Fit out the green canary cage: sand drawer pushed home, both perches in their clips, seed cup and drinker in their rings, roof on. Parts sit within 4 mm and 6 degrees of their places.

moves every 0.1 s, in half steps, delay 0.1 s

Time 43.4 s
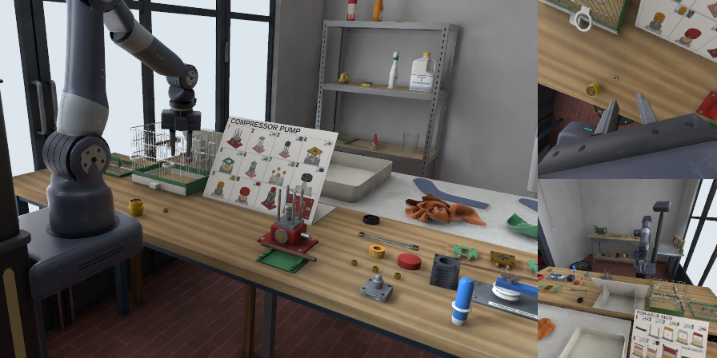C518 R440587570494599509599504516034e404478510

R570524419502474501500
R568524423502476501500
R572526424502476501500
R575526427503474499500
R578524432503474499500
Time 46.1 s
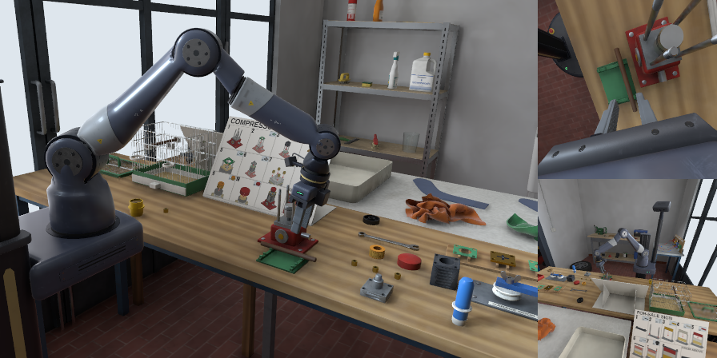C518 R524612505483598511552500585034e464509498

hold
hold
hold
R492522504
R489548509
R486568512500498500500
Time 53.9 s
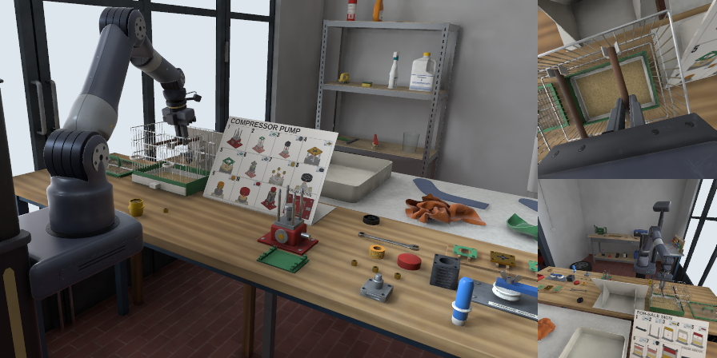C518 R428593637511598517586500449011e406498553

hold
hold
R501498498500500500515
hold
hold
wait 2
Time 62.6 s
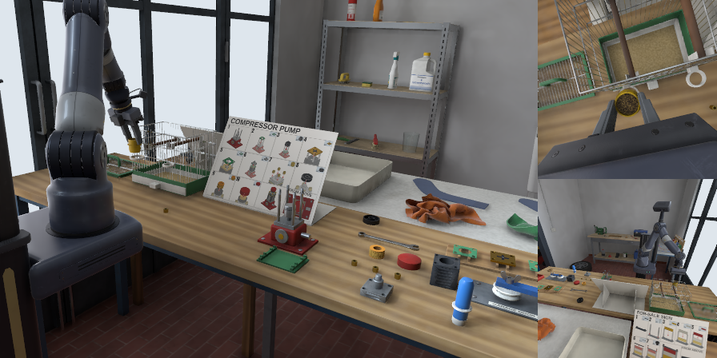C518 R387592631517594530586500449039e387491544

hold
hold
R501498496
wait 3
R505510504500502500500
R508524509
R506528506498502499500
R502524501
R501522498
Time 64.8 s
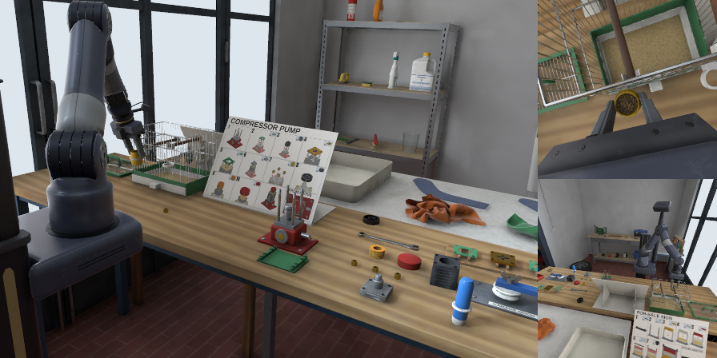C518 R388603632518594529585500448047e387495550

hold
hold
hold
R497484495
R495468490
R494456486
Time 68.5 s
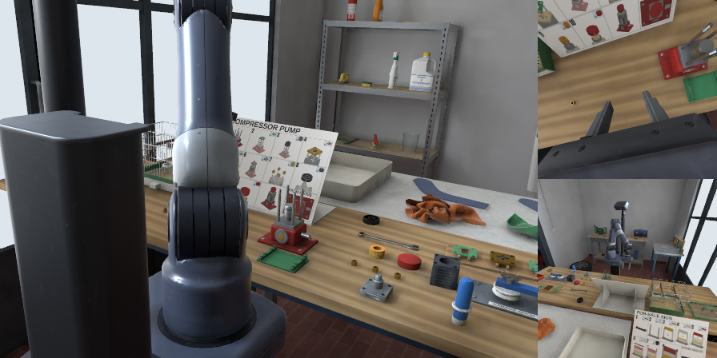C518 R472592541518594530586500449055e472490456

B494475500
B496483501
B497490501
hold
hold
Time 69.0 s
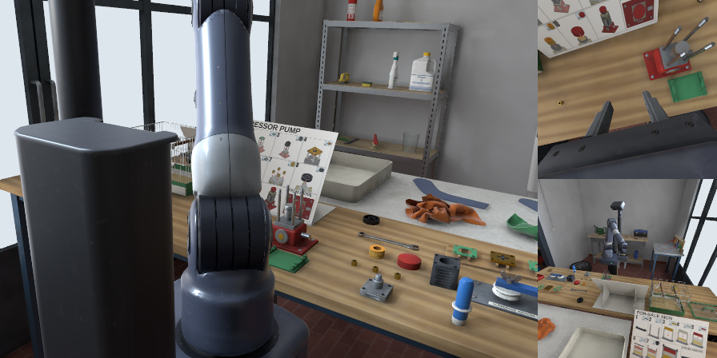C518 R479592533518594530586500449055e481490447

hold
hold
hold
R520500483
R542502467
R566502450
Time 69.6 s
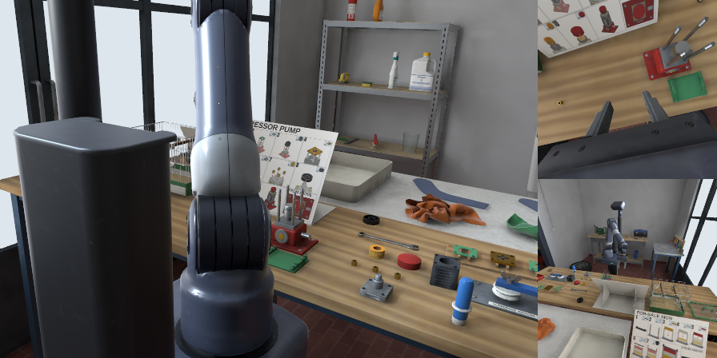C518 R480592532518594529586500449055e482489446

R579504441
R588506434
R588506434
R586504433
R588506434
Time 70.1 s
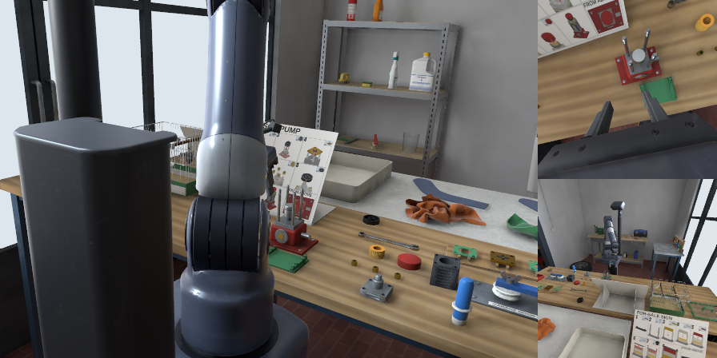C518 R501594517517594530586500449055e490484436

R591506432
R588506434
R588506434
R588506434
R591506432498502499500
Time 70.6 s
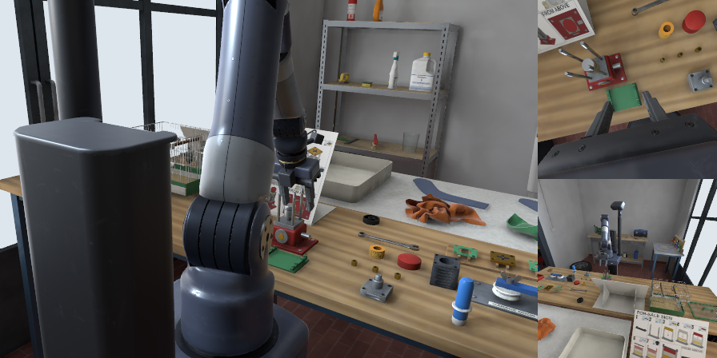C518 R525595499517594530586500449055e497480425

R589506432
R589506432
R588506434
R590508434
R588508434
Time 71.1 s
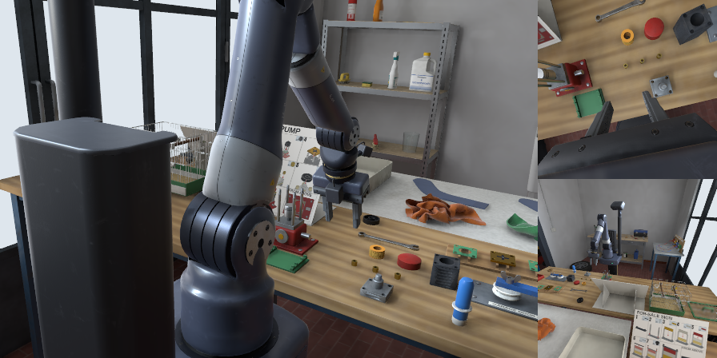C518 R549597481517594530586500449055e504480419

R590508434
R590508434
R588508434
R589506432
R588506434
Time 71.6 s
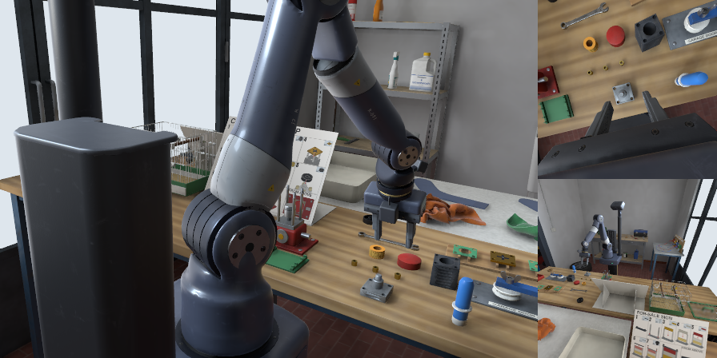C518 R573599464518594530586500449055e515482417

R586508435497502501500
R585508437
R579508441
R559506454
R539502468
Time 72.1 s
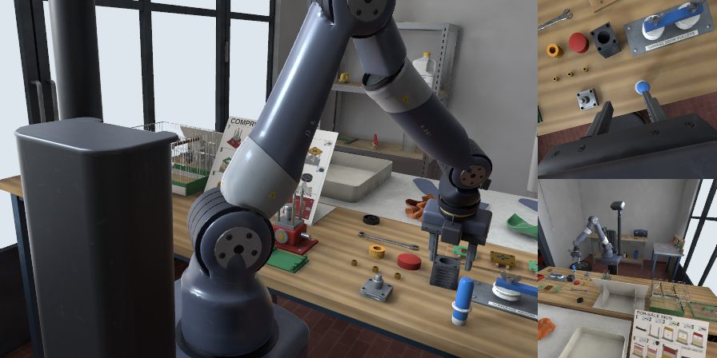C518 R597601446517594529586501448055e529487413

R521500486
R506500495
hold
hold
hold
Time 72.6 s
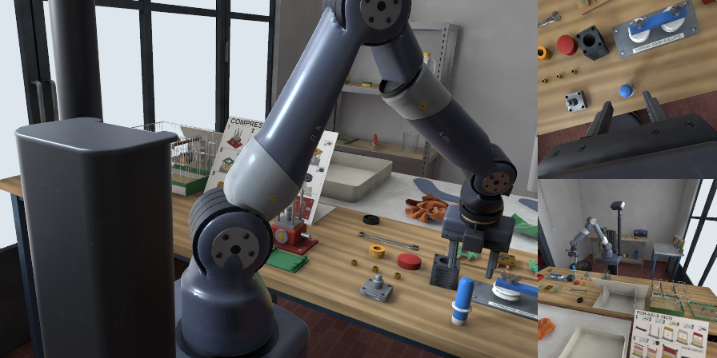C518 R602602442517594529585500448055e533489411

hold
hold
R497500501
hold
R497500501
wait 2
R502518507
R506538514501500498500
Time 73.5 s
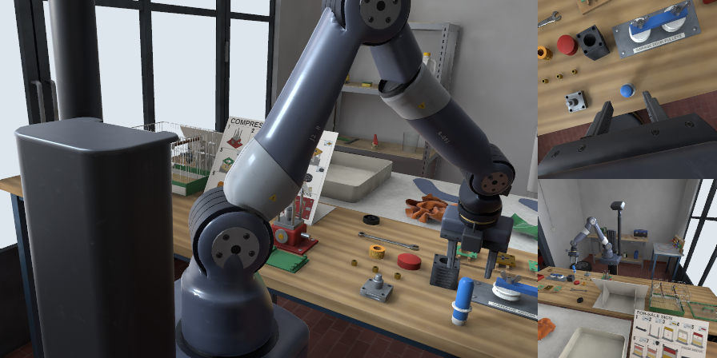C518 R602602443517594529585500448055e533489412

R507548517
R508548515
R508544513
R505536510
R502520507
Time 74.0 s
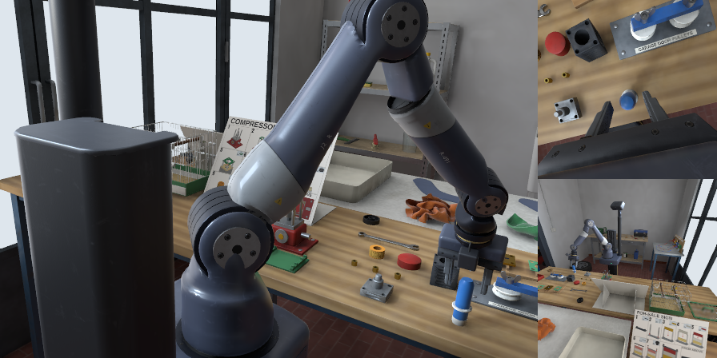C518 R604614447518594529585500448055e541494415

R499504502
hold
R499498497500500500468
hold
hold
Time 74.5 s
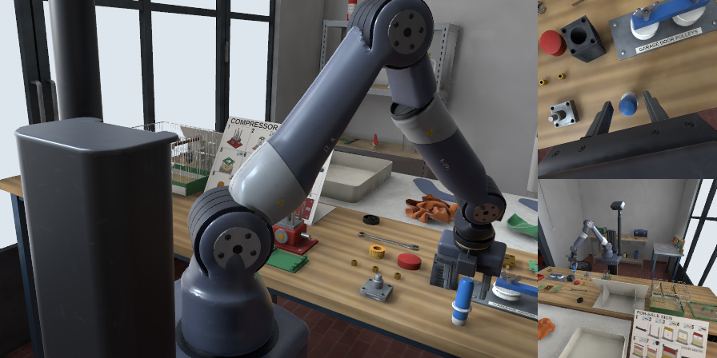C518 R604616447518594529585500448053e543496416

hold
hold
hold
hold
R498500499500500500495
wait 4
R500474500
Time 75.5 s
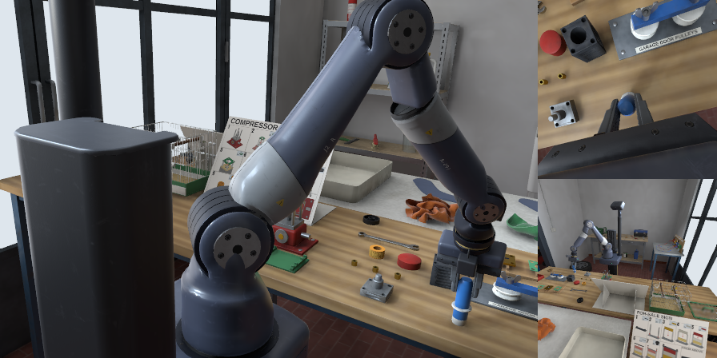C518 R604616447518594529585500448027e543496416

R500446500
R500418500
R500402500
R501392498
R499388497
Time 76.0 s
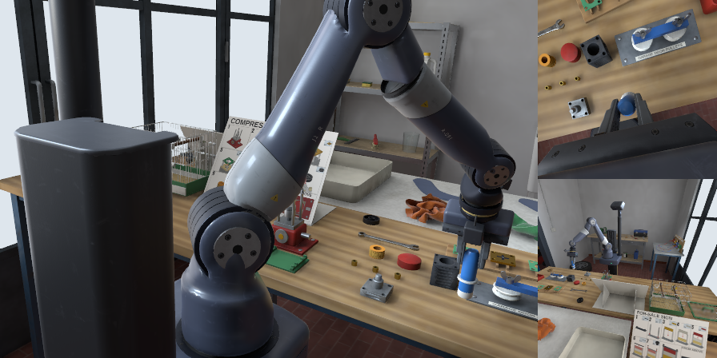C518 R605597447518594529585500448027e534489414

R501392498
R500402500
R500424500
R500446500
R500474500
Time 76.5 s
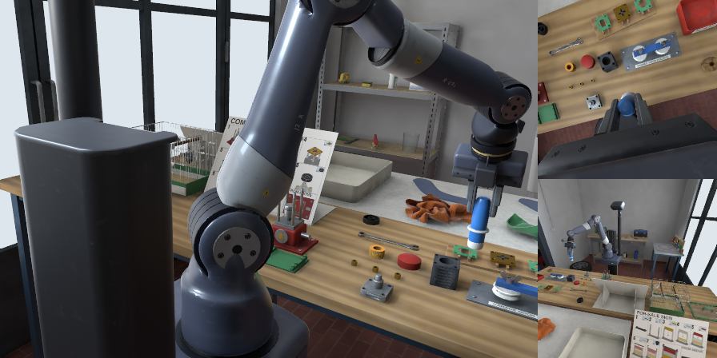C518 R604572447518594529586500448027e521483410

R500490500
hold
hold
B500501500
B501505500
B502510500
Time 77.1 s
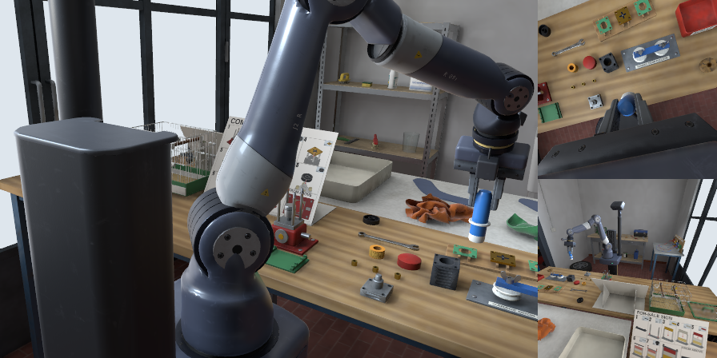C518 R604570447518594529586500448027e519482410

B502516500
B503521500
B504526500
B505531500
B506536499
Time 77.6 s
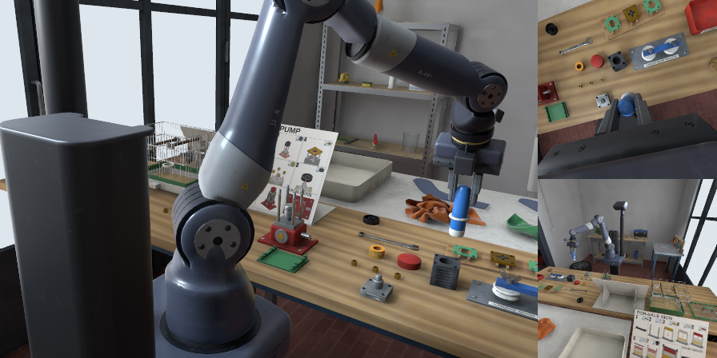C518 R596570454518594529586500448027e512482415

B506541499
B507545500
B507548500
B508552500
B509556499
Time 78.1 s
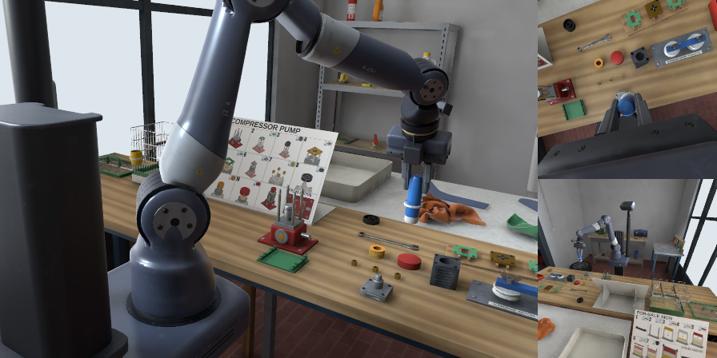C518 R577570470518594529586500448027e494482430

B509560499
B509562500
B510566500
B511569500
B511570499
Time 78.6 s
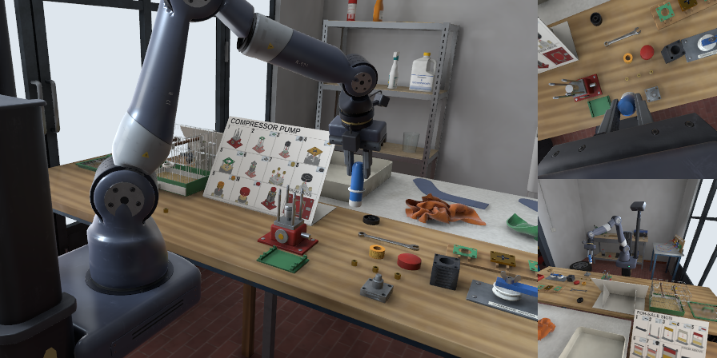C518 R551570491518594529585500448027e468482451

B511571499
B511571499
B511574500
B511573500
B511572500
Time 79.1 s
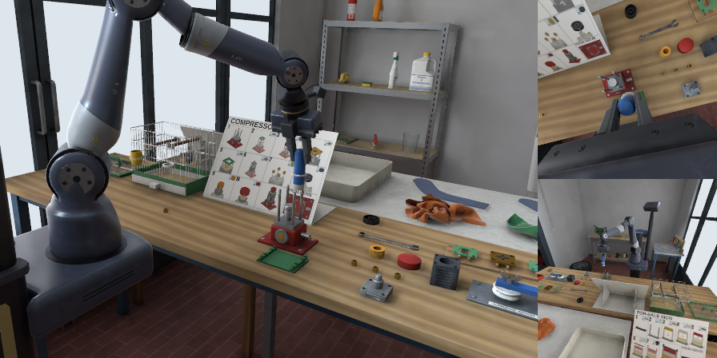C518 R520570516518594529585500448027e438482476

B512574499
B511573499
B511569499
B510567500
B510567500
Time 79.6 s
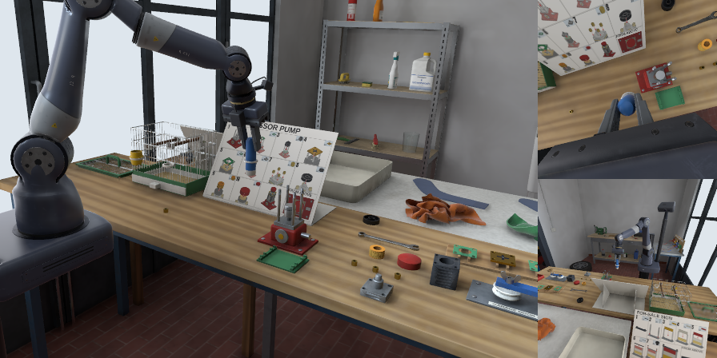C518 R490570541518594529585500448027e407482502

B510566500
B510562499
B509559499
B509555500
B508551500
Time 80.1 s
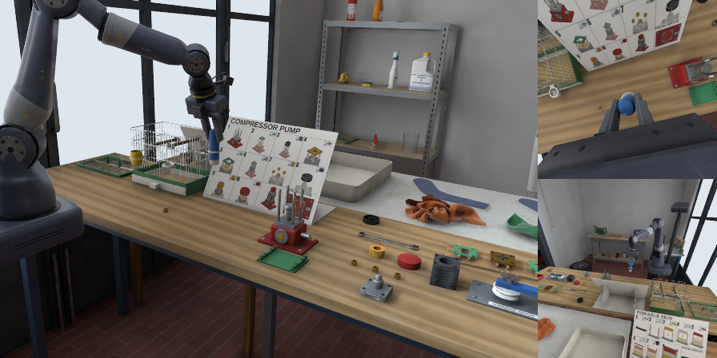C518 R463570563518594529585500448027e380482524

B507548499
B506544499
B506539500
B506534500
B505530500
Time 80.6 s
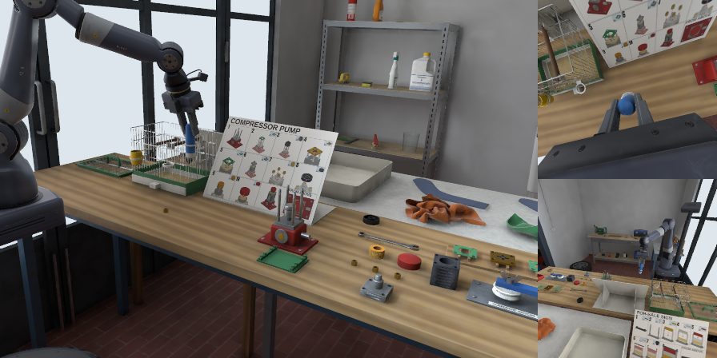C518 R444570579518594529585500447027e360482540

B504525500
B503520500
B502515500
B501509500
hold
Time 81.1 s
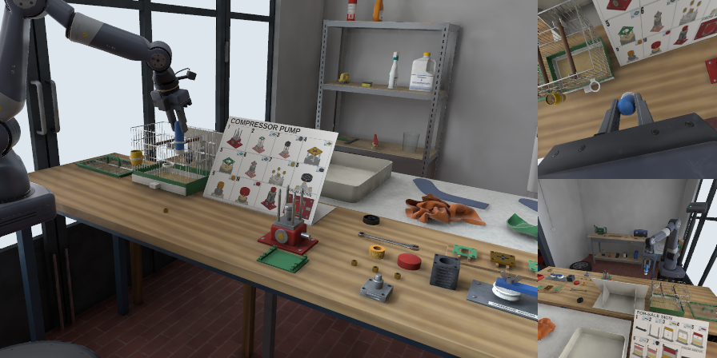C518 R435570586518594529585500447027e350482549

hold
hold
hold
hold
R488504513
R473512527
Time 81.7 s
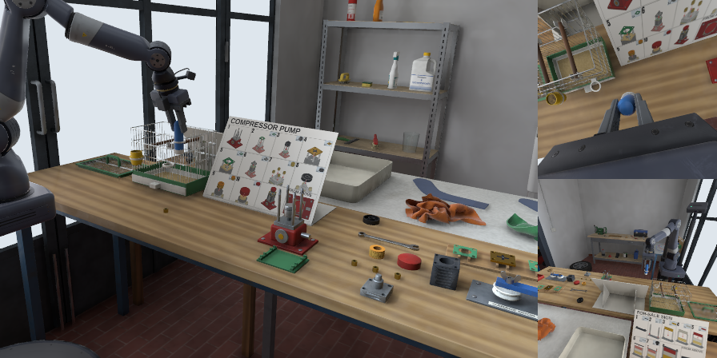C518 R435570586518594529585500447027e350482549

R457518543
R448522553500498500500
R443524562
R442526563
R457530562
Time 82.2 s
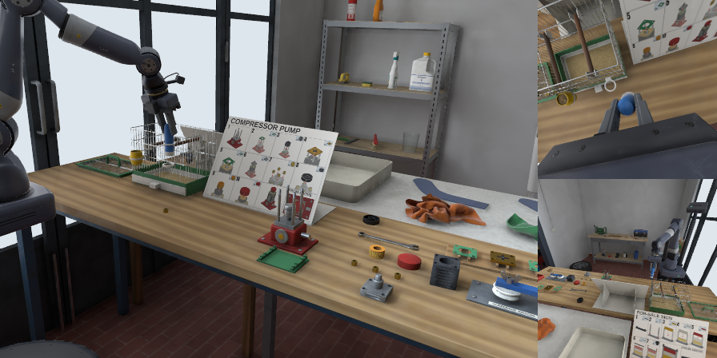C518 R424575598518594529585500448027e345481552

R476530557502498501500
R495526542
R508518528
R508508513
hold
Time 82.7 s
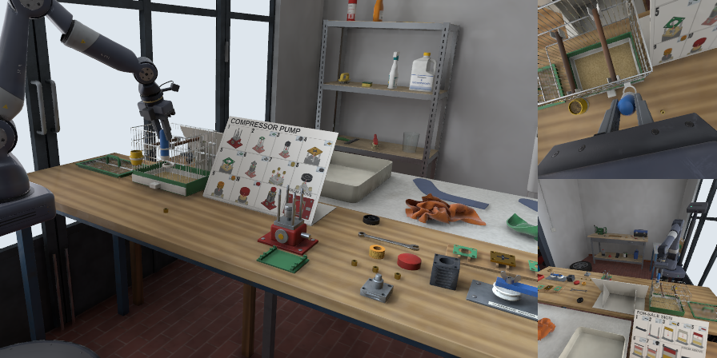C518 R418583611517594529586500449027e347483558

hold
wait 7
R500500500
R501504503
R503506505
R503508505
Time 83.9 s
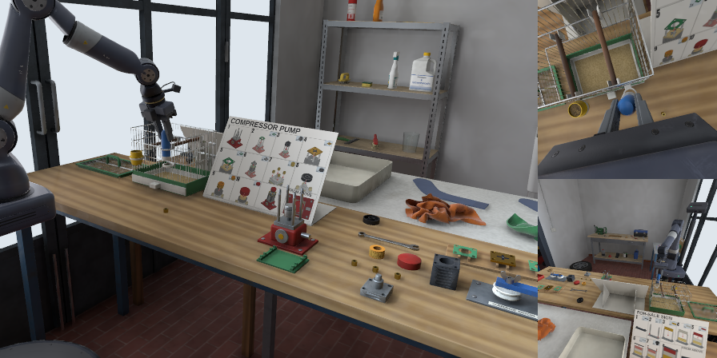C518 R419583612518594530586500449027e348483558

R503508505
R503508505
R501508503
R499510502
R500510500
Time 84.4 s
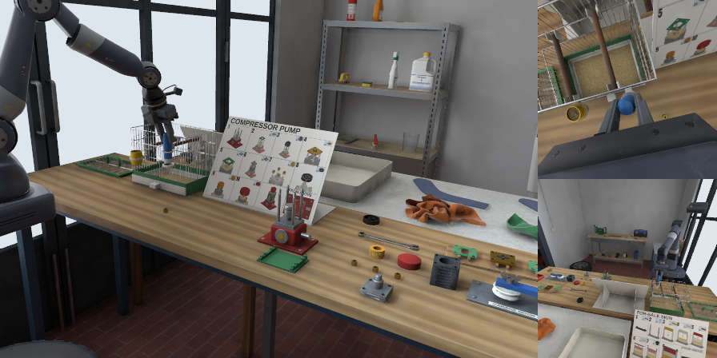C518 R420586614518594530586500449027e350484560

R500510500
R500510500
R500510500
R500510500
R498510499
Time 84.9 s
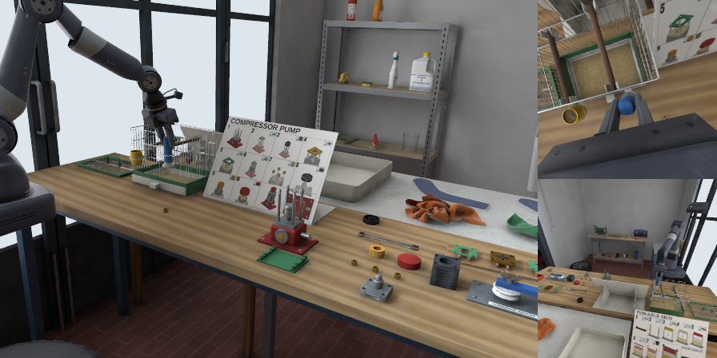C518 R420589614517594530586500449027e352485561

R498510499
R499512497
R499512497
R501510498
R500510500
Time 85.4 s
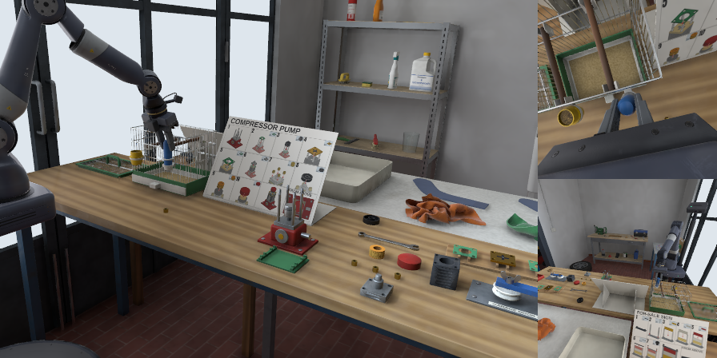C518 R420592614517594530586500449027e353486562

R500510500
R498510499
R498510499
R498510499
R501510498
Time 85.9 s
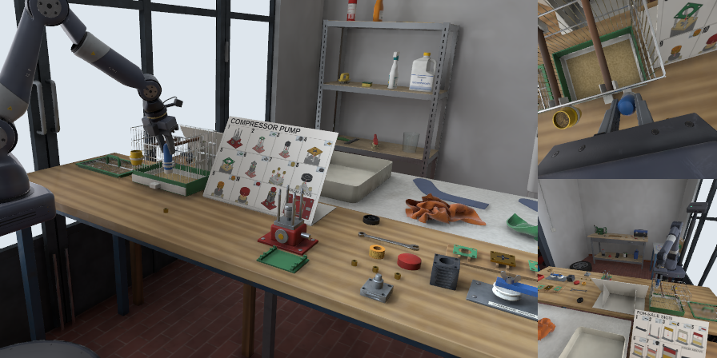C518 R420595614518594530586500448027e354487563

R501510498
R498498499
R498498499
hold
hold
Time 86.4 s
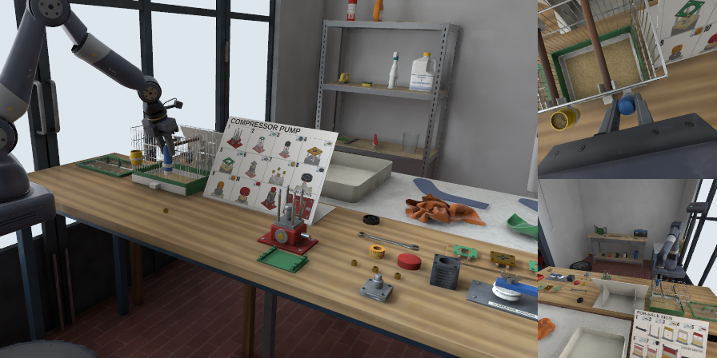C518 R420596614518594530586500448027e355487563

hold
hold
R501500498500500500515
hold
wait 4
R498498499
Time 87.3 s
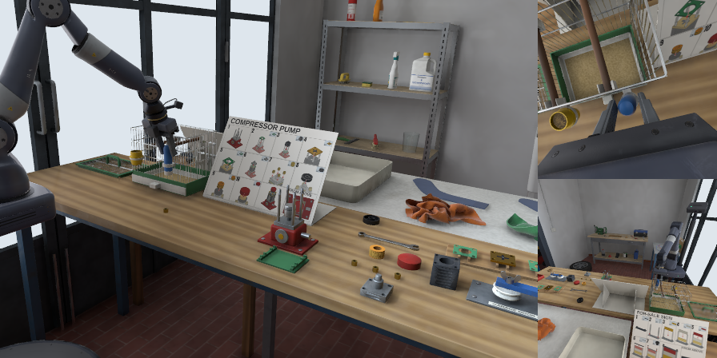C518 R420597614518594530586500448042e355487563

hold
hold
R496476492
R490450486
R479424493498494499500
R465414510496486501500
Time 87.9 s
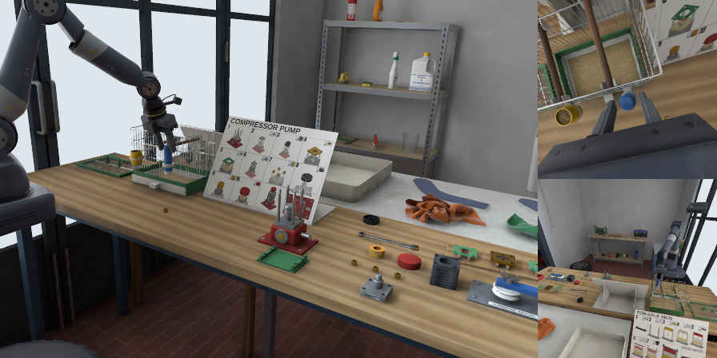C518 R419591613518594530586500449042e352485561

R450426539494474500500
R438448562490464497500
R432472577490458497500
R428490582490454499500
R425500583488454498500
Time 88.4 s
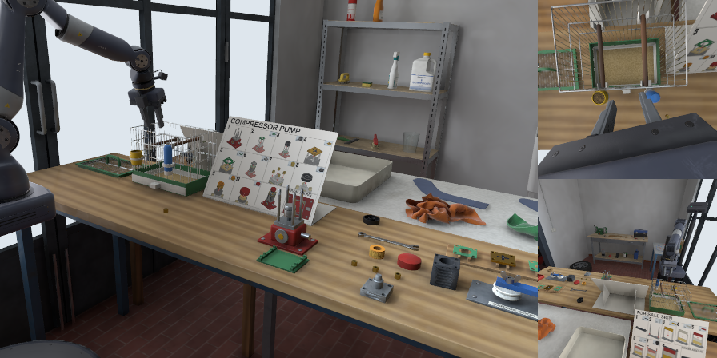C518 R405575625512596527596496473042e341481560

R425502585489454496500
R423502583490454499500
R427504579490454499500
R426510581490454499500
R427518579490454499500
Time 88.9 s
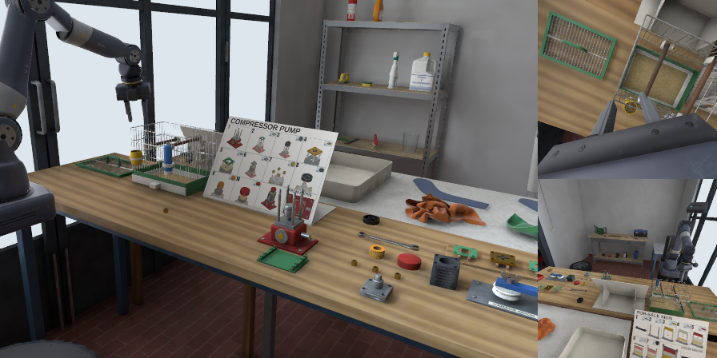C518 R385575647504598519598493517042e340484572

R427530578490456499500
R432540575490458497500
R436550570492460498500
R439558567492462499500
R440562565492462499500
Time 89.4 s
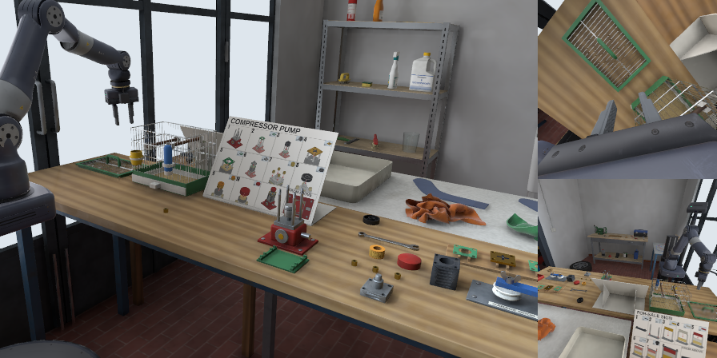C518 R365585668500599510583494556042e338493590

R442560563492464498500
R443558562492464498500
R446556558492466498500
R459542544496474499500
R472528529498482499500
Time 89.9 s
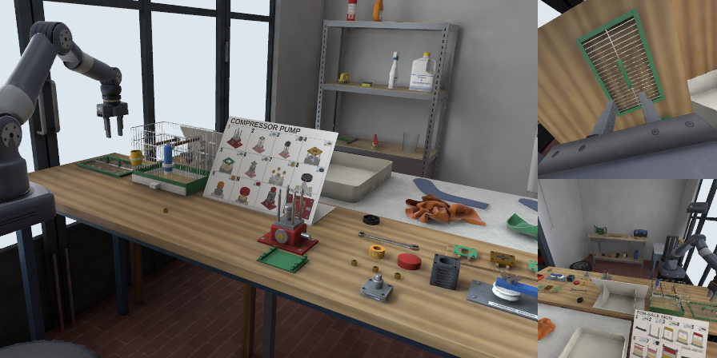C518 R351600684500600502561499579042e334509610

R488512513
R497504503500498500500
hold
hold
hold
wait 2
